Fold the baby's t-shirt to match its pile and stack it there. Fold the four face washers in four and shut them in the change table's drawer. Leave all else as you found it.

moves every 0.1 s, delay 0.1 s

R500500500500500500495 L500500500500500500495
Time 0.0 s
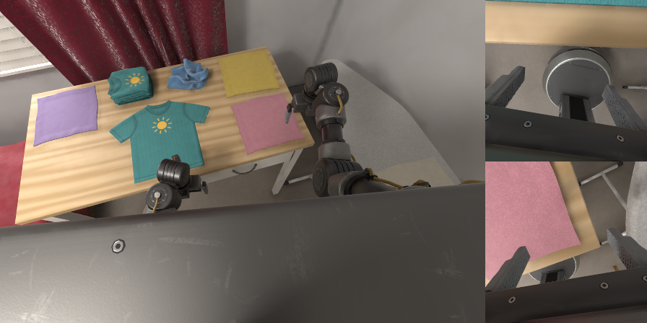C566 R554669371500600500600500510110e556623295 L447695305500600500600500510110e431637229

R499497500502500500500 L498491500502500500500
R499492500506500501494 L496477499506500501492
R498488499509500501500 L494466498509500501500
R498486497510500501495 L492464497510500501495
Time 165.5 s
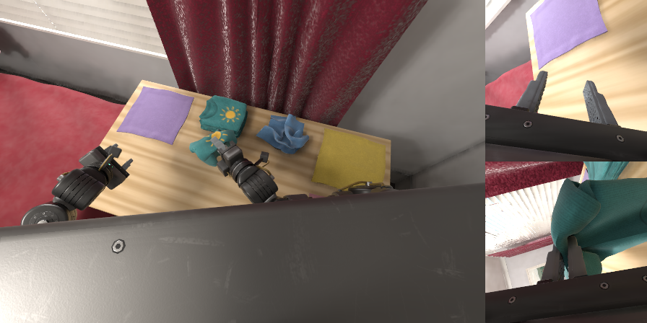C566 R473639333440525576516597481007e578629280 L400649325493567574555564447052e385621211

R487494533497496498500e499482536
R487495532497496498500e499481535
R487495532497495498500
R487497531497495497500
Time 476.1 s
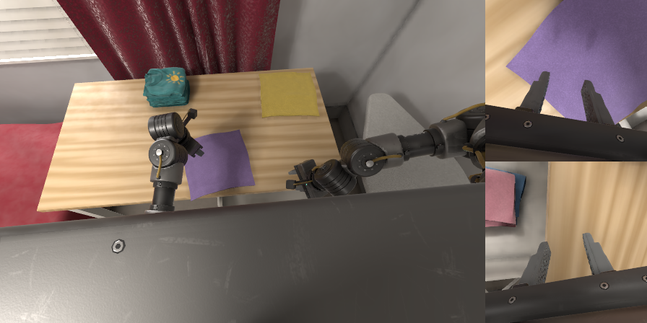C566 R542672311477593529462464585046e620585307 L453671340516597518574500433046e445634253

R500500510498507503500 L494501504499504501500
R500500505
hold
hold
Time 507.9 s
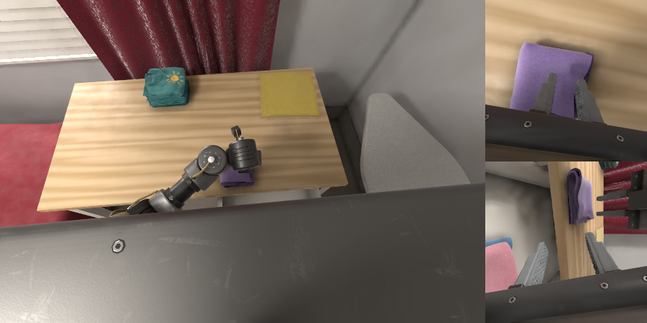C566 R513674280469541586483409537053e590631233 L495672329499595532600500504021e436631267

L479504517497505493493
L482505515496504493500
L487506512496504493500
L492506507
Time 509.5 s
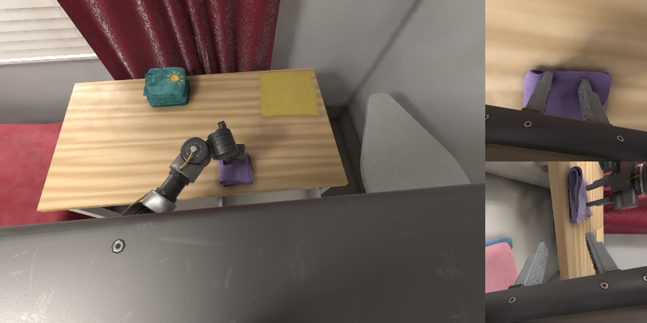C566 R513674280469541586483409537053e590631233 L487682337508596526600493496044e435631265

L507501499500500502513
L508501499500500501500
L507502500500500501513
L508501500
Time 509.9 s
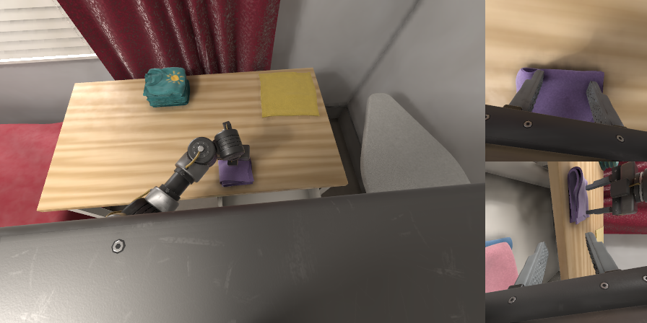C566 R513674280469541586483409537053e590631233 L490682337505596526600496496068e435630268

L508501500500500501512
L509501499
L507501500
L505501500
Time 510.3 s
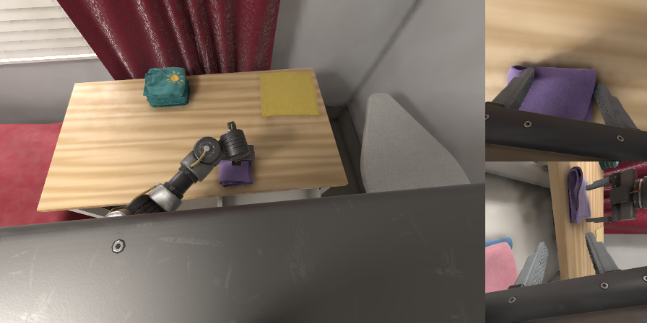C566 R513674280469541586483409537053e590631233 L493682336503596526600498496086e437630270

L503500500
L501495499
L501488499
L501483500
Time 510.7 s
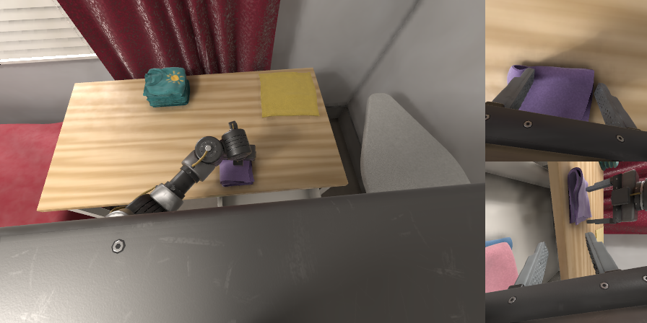C566 R513674280469541586483409537053e590631233 L494681336503596526600497496086e438629270

L501481500
L500487500
hold
hold
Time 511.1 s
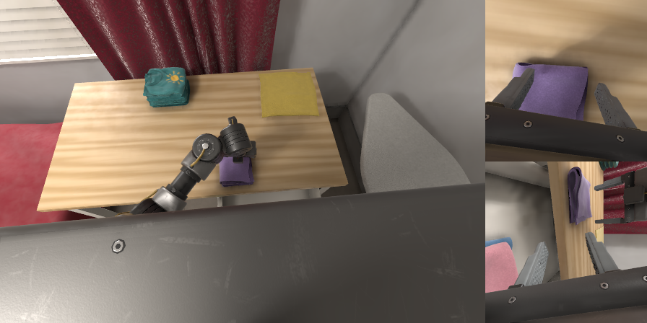C566 R513674280469541586483409537053e590631233 L494675336504596526600497496086e441630268

hold
R495504506502500501503e495501497 L494500493501503501492
R490508512503500502505e491502494 L487500485502505501483
R488510514503501502500e489502493 L484500481502506500500
R488510514503501502507e489502493 L484500482502506500491
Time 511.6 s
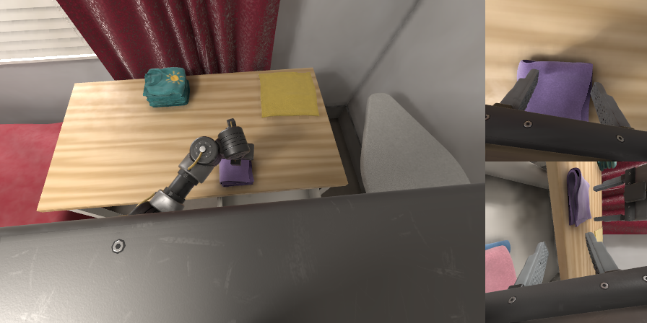C566 R511675283469539587484408535053e588631232 L492675333504596527600498492068e438631264

R489509513503500502500e489501493 L486501484503506500500
R491509514503500502500e489501494 L488502486503506501491
R492508513503500502500e489502498 L490502488502505501500
R491507513503500501503 L491502491502505500491
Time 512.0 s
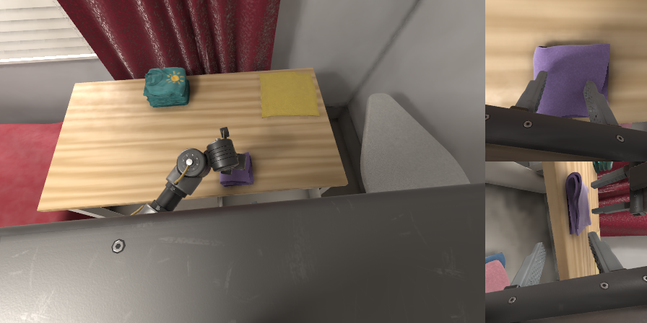C566 R507679288468534589487406531060e584632229 L486676327506595530599499484050e432634257

R492506512503500501500 L494502493502506500500
R492505512503500502500 L496503495502506500500
R494505512503500502500 L498504498
R494504512503500502500 L499506500501501500496
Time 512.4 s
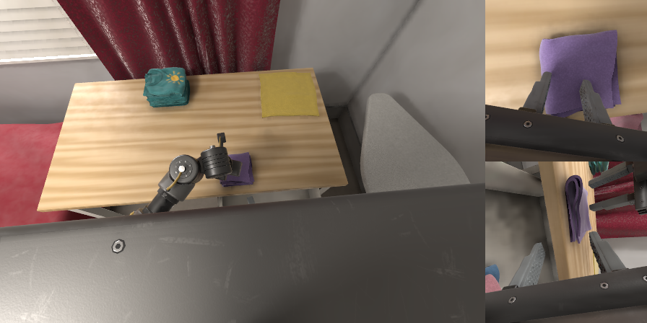C566 R503682293468529590489404527063e579634231 L484676324509594532597499476041e427634254

R495504511 L500508501
R495503511 L501510500
R496503511 L500512500
R496502511 L500513500
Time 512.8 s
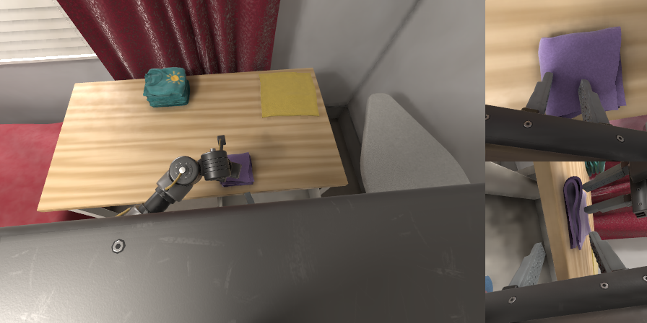C566 R501683298467526591491403524063e576635233 L483679324509594533597500475037e422633257

R497502510 L499509500500500500497
R497501508 L500504500500501500500
R499500505 L501501498500504500500
L502501498500508500500
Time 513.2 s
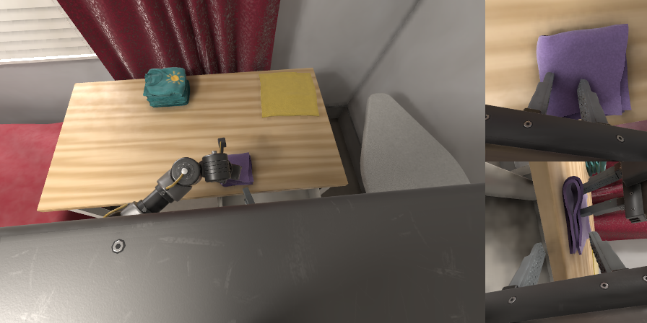C566 R499684302467526591491403524063e574635236 L483683324509594533597500475035e419632259

R500500501 L503501497499511500500
L504502496499512500500
L504502496500513500500
L504501496500514501500
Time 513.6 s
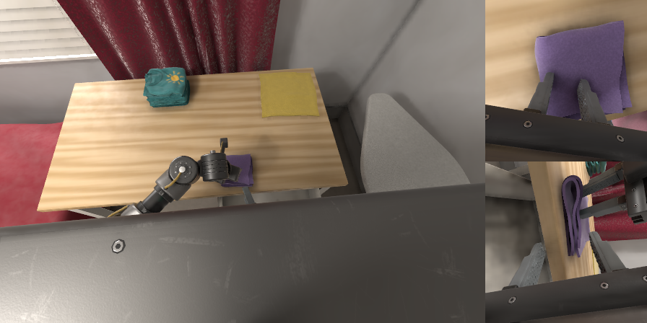C566 R499684303467526591491403525063e574635236 L484683323513594532593499463034e421633258

L504501496500515500500e504500502
L505501495499516500500e504500503
L505501496500516500500e504499504
L505501496500517500500e505499504
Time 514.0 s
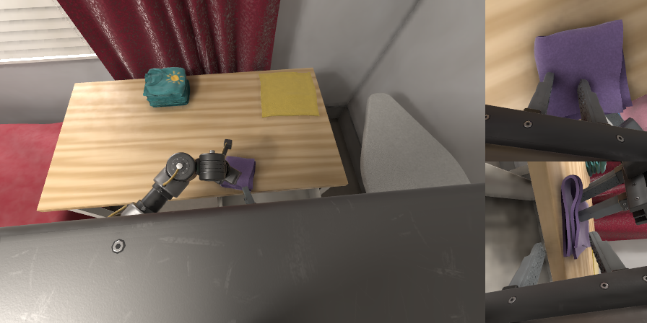C566 R499684303467526591491403525063e574635236 L486683322519594529584500445034e422633258

L505502495500518500500e504499506
L505501495499518500500e504498508
L506501495499519500500
L506501495500519500500
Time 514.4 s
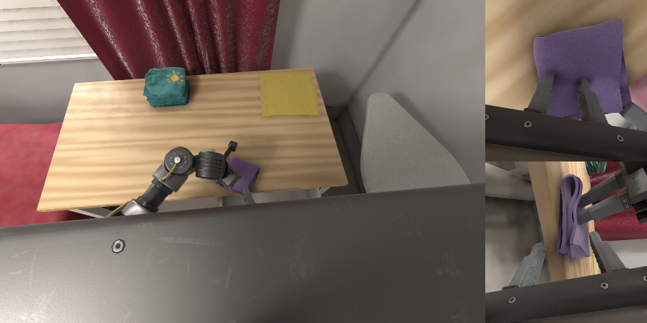C566 R499684303467526591491403525063e574635236 L488682320525594524568500427034e423633260

L505502495500519501500
L505501495500519501500
L506501495499518500500
L506501495499518500500e496493518
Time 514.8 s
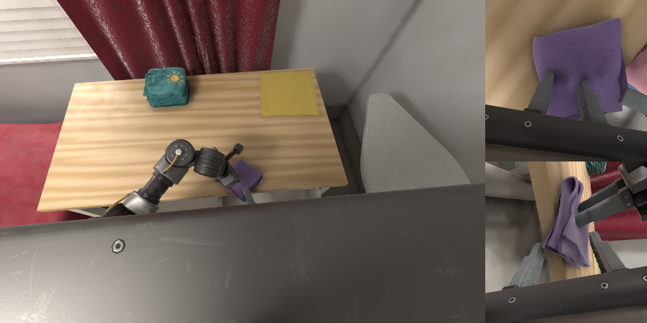C566 R499684303467526591491403525063e574635236 L490683318530594517548500412034e423631265

L506501495500518500500e492490522
L505501496500518500500e490488524
L504501496500517500500e492488524
L504501495499517500500e493488523
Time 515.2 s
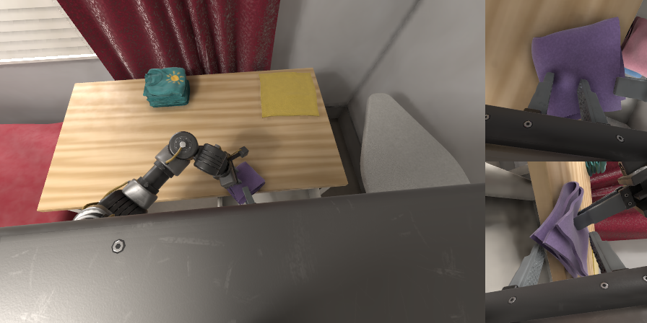C566 R499684303467526591491403525063e574635236 L492683317533594509525500403034e421627273

L504502495499516500500e494487523
L505501496500515500500e495487522
L505501496500514500500e496487520
L504501496500513500500e498487519
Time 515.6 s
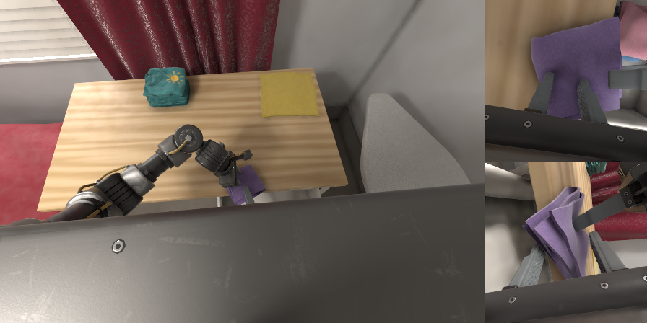C566 R499684303467526591491403525063e574635236 L494683315534594502504500400034e418622282

L504501497499512500500e498487518
L503501497499510500500e499488516
L502501498500507500500
L501501498500503500500
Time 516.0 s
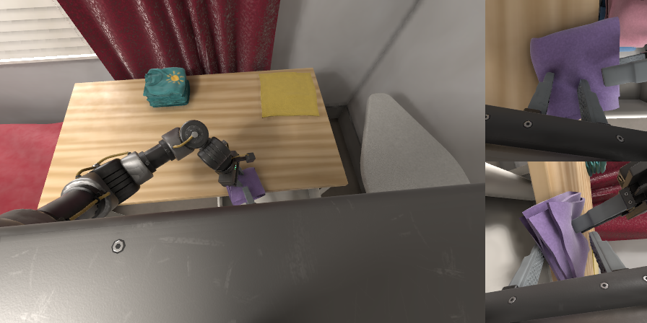C566 R499684303467526591491403525063e574635236 L495683314534594496488500401034e417617290

hold
hold
hold
R501499500500500500494
R501498499500500500484
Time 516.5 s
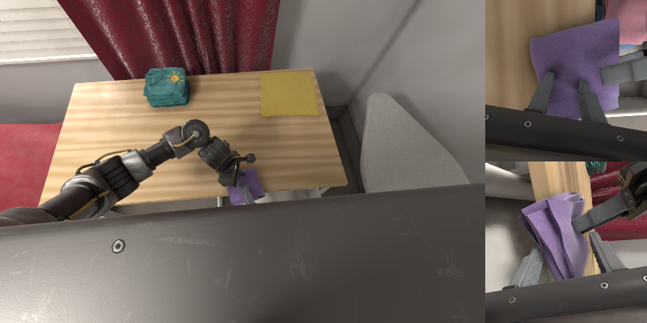C566 R499684303467526591491403525063e574635236 L495683314534594495486500401034e417617291

R501497498
R500497498500500500480
R501498498
R501499498500500500489
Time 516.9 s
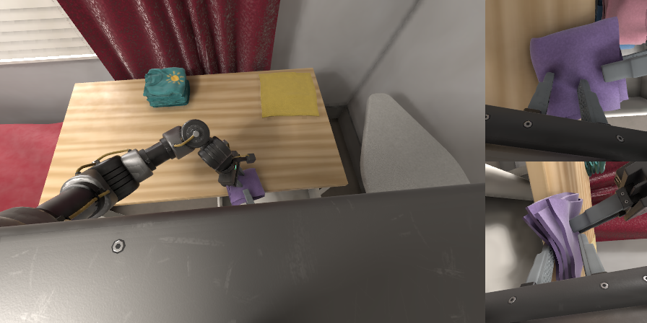C566 R500683302467526591491403525034e575635236 L495683314534594495486500401034e417617291

R501501498
R500502499500500500490
R500504499
R500505499500500500497
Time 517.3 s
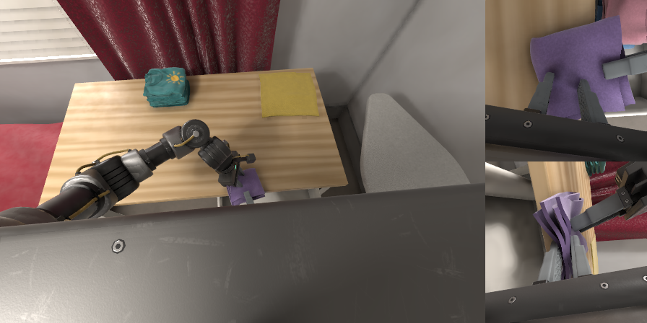C566 R500684301467526591491403525014e575635235 L495683314534594495486500401034e417617291

hold
R500501499
hold
R500500499500500500493
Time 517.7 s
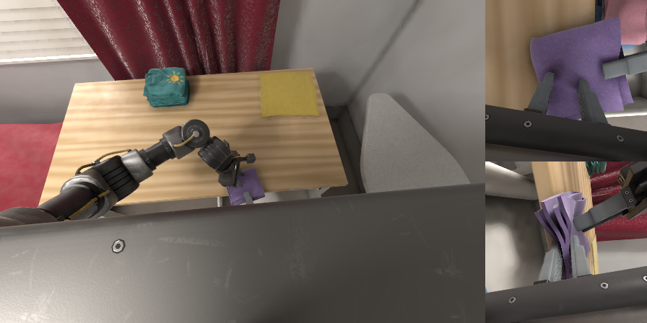C566 R500685301467526591491403524013e574635235 L495683314534594495486500401034e417617291

R500501500500500500493
R501501499500500500495
R501501500500500500495
R500501500499500500495
R500501500
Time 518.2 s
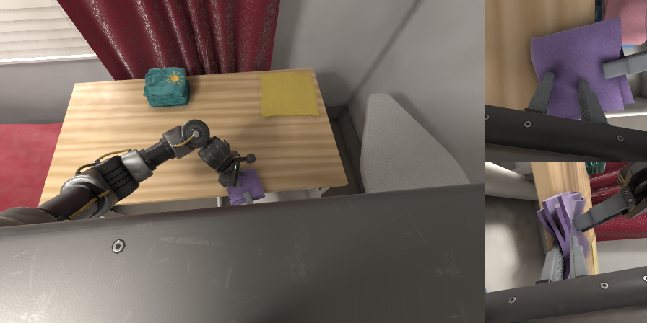C566 R500685301467525591491403524010e574635235 L495683314534594495486500401034e417617291

hold
hold
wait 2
L499493501e495493508
L497484502e492487515
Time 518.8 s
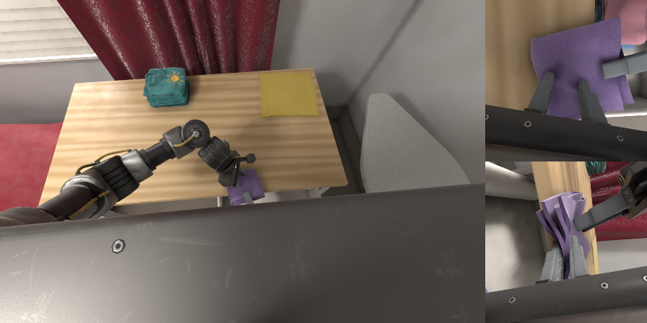C566 R500685301467526591491403524010e574635235 L495683314534594495486500401034e417617291

L495479503e489482519
L494480503e489481518
L493482504e489481517
R501499499 L492485504e488481516
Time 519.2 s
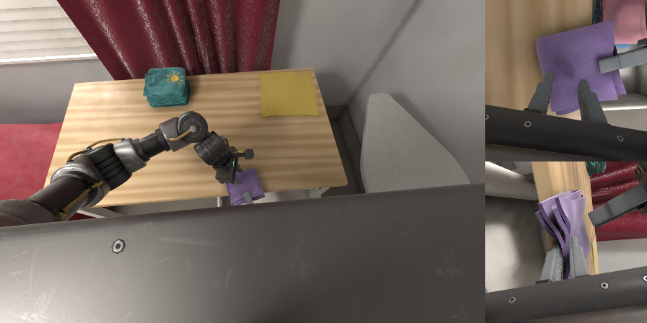C566 R500685301467526591491403524010e574635235 L493676315534594495485500401034e414610297

R502496497498500499500 L490488505500499501500e488481515
R504491494496499498500 L488490506500498502500e489480515
R505488492494498498500 L484491507500497503500e488479514
R505488491494498498500 L482492508500497503500e486478513
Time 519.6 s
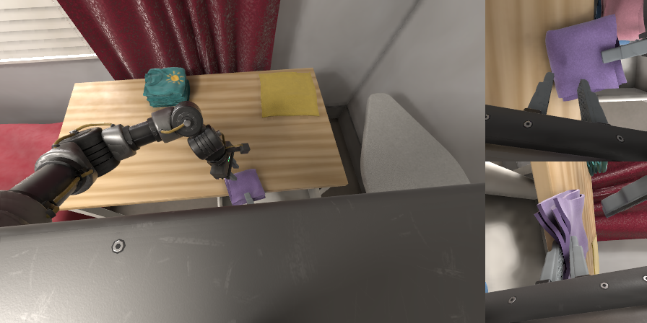C566 R501683300467529590490404527010e577635235 L489670317532595496487500401034e409603303

R503488491495498498500 L480492509500497503500e485478512
R502488490495498498500 L476493510500498503500e484478510
R501487489494496498500 L475493511500498502500e483481507
R502487488493494497500 L474494511500497503500e483482505
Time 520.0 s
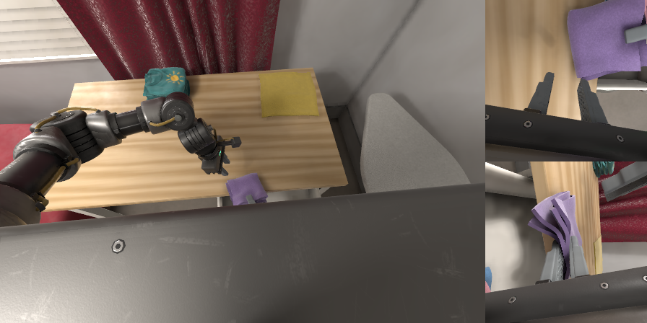C566 R502678296466537586486407534010e583633234 L481667320529596497491500400034e403594308

R502487487493493496500 L474495511500497503500e483481505
R502486486493492496500 L474495512500497503500e484483503
R501487486493492496500 L474496512500497503500e485487501
R501488486493493496500 L475497512500497503500
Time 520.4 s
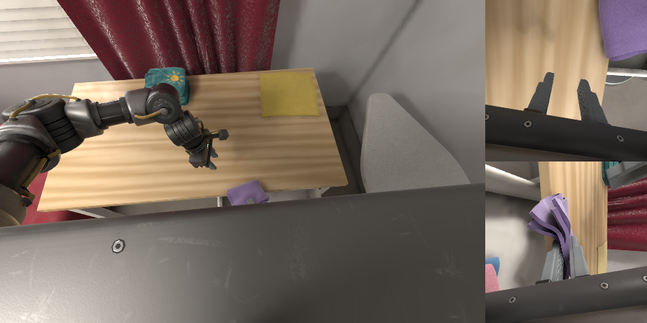C566 R503673291460546579479411541010e590631234 L471665325525597499495500400034e396587310

R501492486493493496500 L476498512500497503500
R501495486493492496500e512496506 L478499512500498503500
R501498486493489495500e516494513 L481500512500498503500
R501500486494485495500e520493518 L482500513501498503500
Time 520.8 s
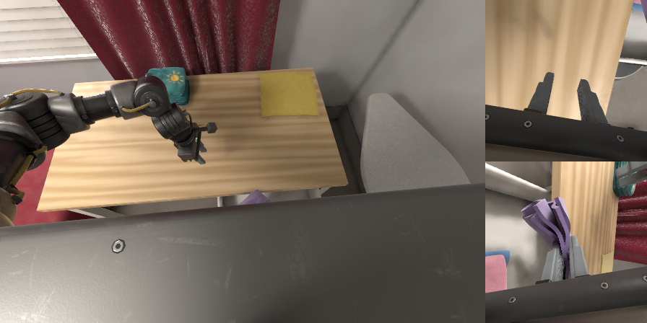C566 R504669285455556570470417547010e596629235 L461664330521598499499500400034e392583310

R502502486494483494500e523492521 L483500512501498503500
R502503486495483494500 L482500512501497503500
R502503486495483494500 L483500512500497503500
R502503487494482494500 L483501512500498503500
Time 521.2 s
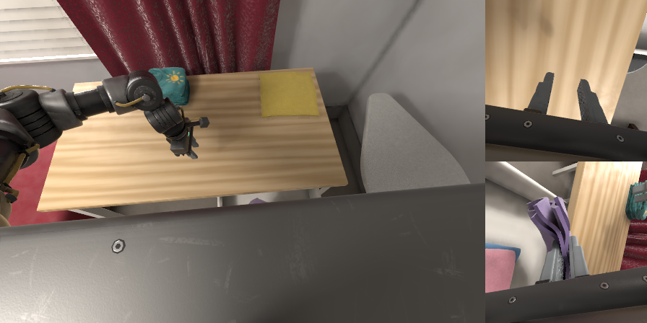C566 R504669279446564555454423545010e604626242 L454664335517598501502501400034e389581309

R502504489494482494500 L484501513501498503500
R503505492495483494500 L484501513501498503497
R504506494497484495500 L485501513501498503500
R504506495498485495500 L486502513501498503500
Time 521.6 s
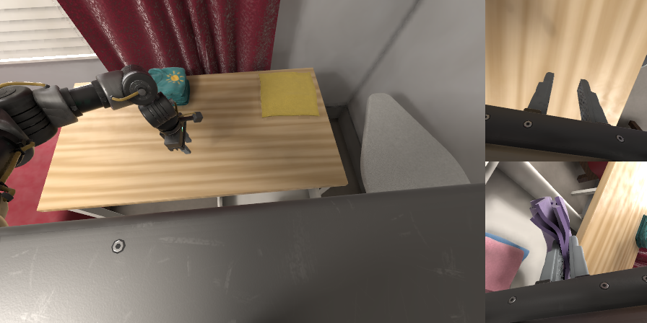C566 R505671275441572537438431537010e611622254 L447664340513599502505501400032e388579309

R504507495499485495500 L486503513501498503500
R505509496500484495500 L486503513501497503500
R506510497500484495500 L487504513501497503500
R507511498500485495500 L488504513
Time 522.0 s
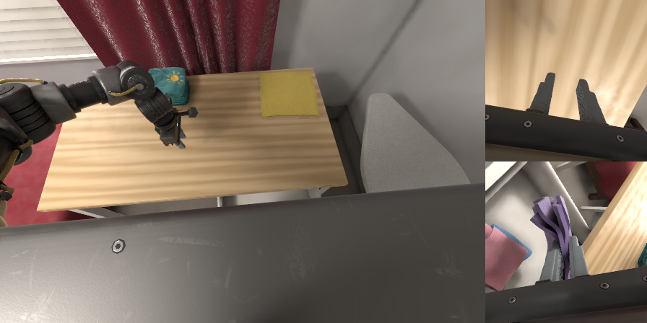C566 R507674273440576524428435524010e615617267 L441665345509600503508503400031e388578310

R508511499500485495500e501487534 L492503509500499502500
R508511499500485495500
R507510500500487496500
R507511500500490498500
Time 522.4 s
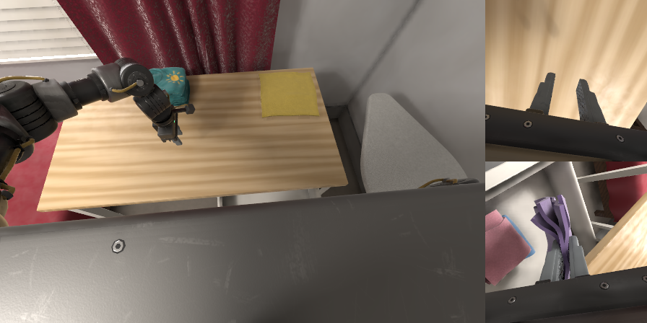C566 R510678273441580512420440508010e616612279 L438667348507600504510503401031e389578311

R508511500500492499500
R509511501501492499500
R509511501501492499500
R508511501501492499500
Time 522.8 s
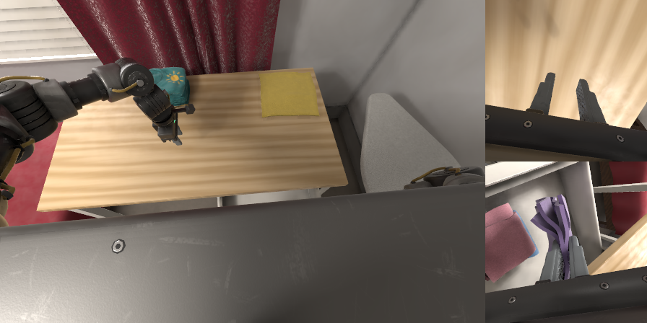C566 R513682273442581505419442498010e616610283 L438666348506600504510503401031e389578311

R505507500501494499500
R502503500
hold
hold
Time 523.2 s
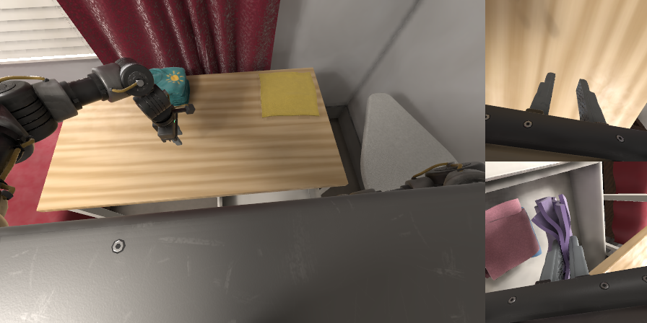C566 R515686273442582501418443492010e617608285 L438667348506600504510503401031e389578311

hold
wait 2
R501504500
R503509500
R505511500
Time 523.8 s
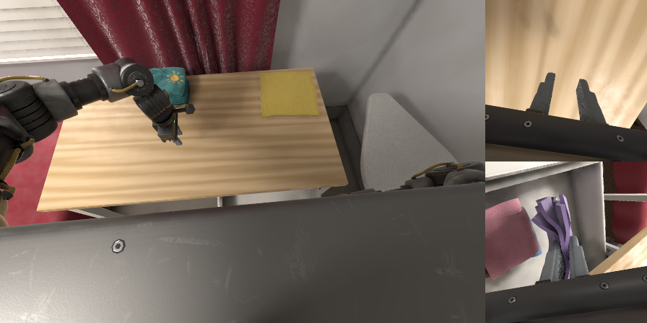C566 R515686273442582501418443492010e617609285 L438667348506600504510503401031e389578311

R506510500
R507510500
R508509500
R511508501
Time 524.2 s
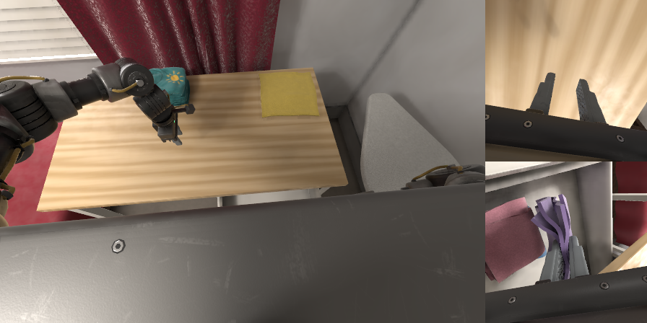C566 R518690273442582501419443492010e617609284 L438666348506600504510503401031e389578311

R513507502500499501500
R515507502500500502500
R517506501
R517506501
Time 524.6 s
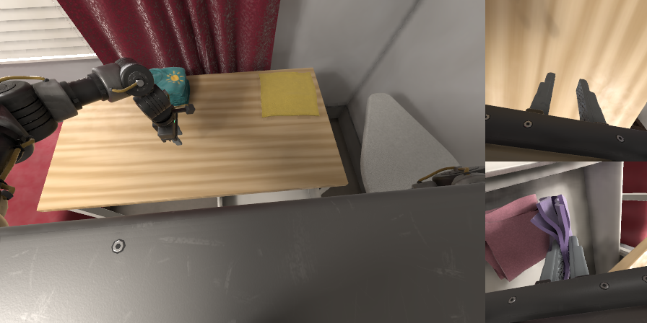C566 R522694274441581501419442492010e620607282 L438667348506600504510503401031e389578311

R517507502500499502500
R515508501
R514509501500499502500
R513511501
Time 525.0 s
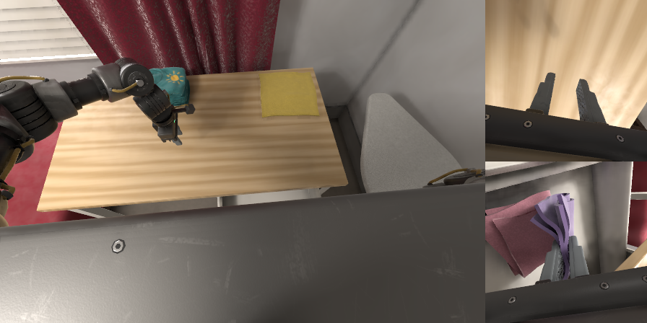C566 R529696275440580501421440492010e624605280 L438666348506600504510503401031e389578311

R513512501501500502500
R511512501
R510511501500500502500e500500500
R508510501
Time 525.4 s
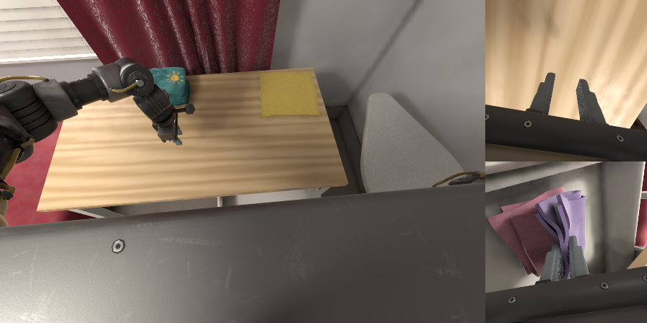C566 R534701275438578501422438492010e625605278 L438666348506600504510503401031e389578311

R506510501
R505509501500499501500
R504509500
R504508500501500501500
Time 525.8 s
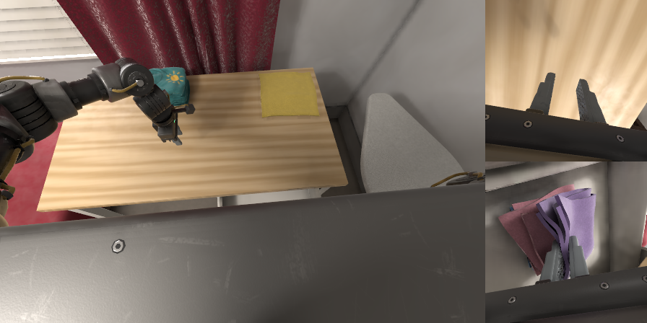C566 R537705275437577500423437492010e624605278 L438667348506600504510503401031e389578311

R502508500501500501500
R502507500
R501507500
R501507500
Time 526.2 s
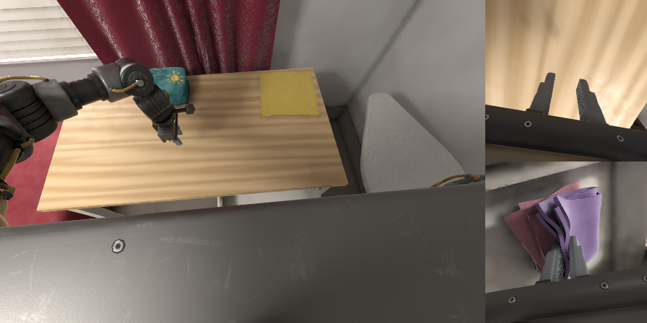C566 R538708275436577501424436492010e623607278 L438666348506600504510503401031e389578311

R500507500
R500506500
R500505500
R500503500
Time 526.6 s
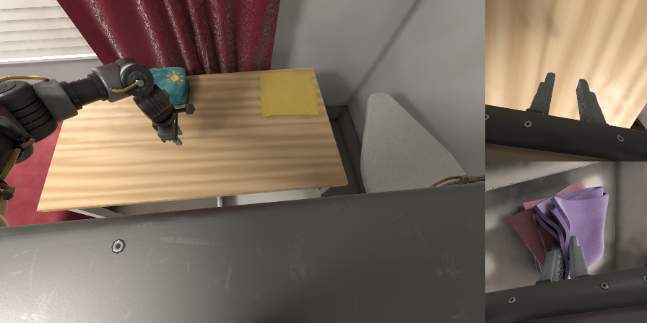C566 R538711275436577501424436492010e622608277 L438666348506600504510503401031e389578311

hold
hold
hold
R501501500500500497500
R502501500500500494510
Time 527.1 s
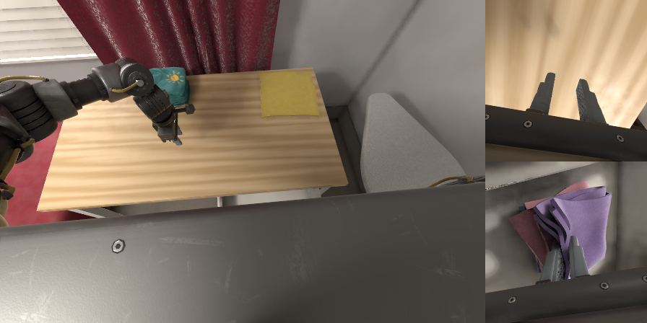C566 R538712275436577501423436492010e621608277 L438666348506600504510503401031e389578311

R502501500501500493509
R502501500501500493516
R503501500501500492500
R503501501501500490513
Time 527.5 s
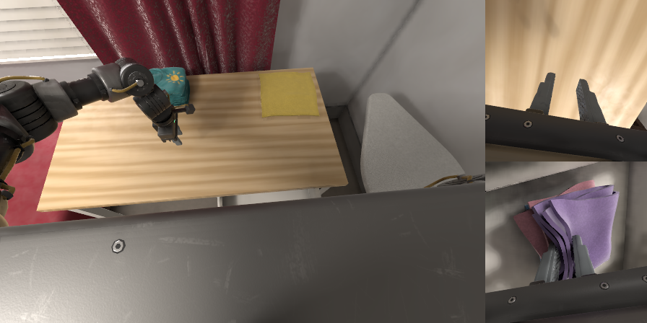C566 R539712275444583502418444492019e621608278 L438667348506600504510503401031e389578311

R504502500501500490500
R504501500501500490507
R505501500500500490500
R504500500500500491508
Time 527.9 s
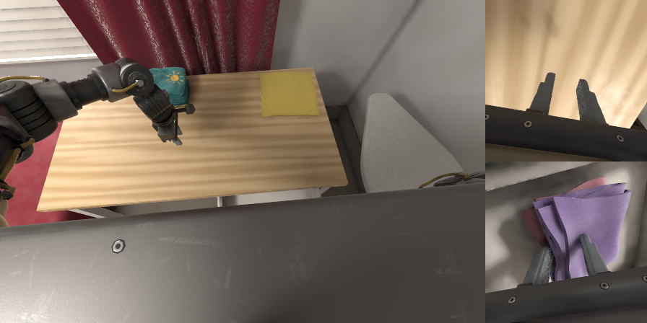C566 R541713276456590503411456491039e620608279 L438666348506600504510503401031e389578311

R504500501501500491500
R504500501501500491506
R505500500501499492500
R505500501501500493507
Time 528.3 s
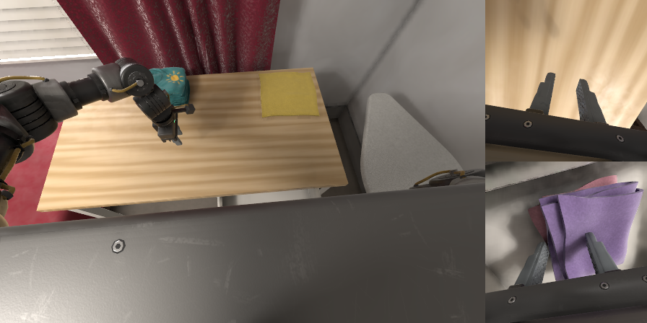C566 R543713276467594504406467491053e618609281 L438666348506600504510503401031e389578311

R505500500501500494500
R503499500501500494500
R502500500
R501499500
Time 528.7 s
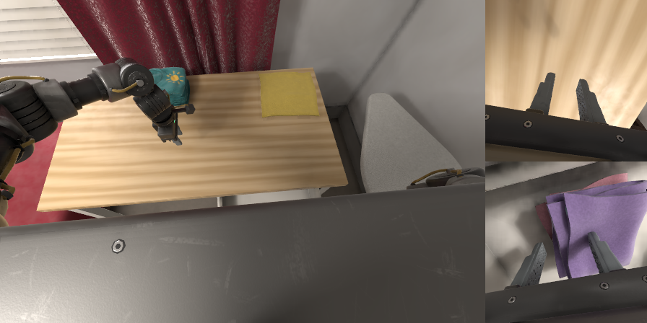C566 R544713276475597505404476490060e617610282 L438666348506600504510503401031e389578311

R500495500500500499500e500497504
R500489500501500499503e502495504
R499485500502501499500
R499485500502501498505
